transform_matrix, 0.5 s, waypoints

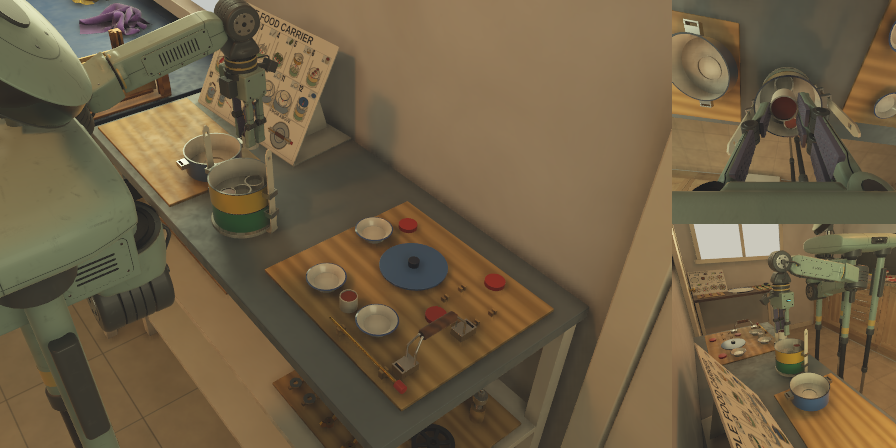R 625 332 979, 0 0 -100, 15 -99 0, 33. Base. Camera 36 -776 1742, 46 63 -63, 80 -59 0
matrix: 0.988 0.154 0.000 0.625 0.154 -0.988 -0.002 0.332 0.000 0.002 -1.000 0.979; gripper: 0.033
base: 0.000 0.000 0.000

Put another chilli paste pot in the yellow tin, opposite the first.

matrix: 0.988 0.154 0.004 0.625 0.154 -0.988 -0.004 0.332 0.003 0.004 -1.000 0.902; gripper: 0.030
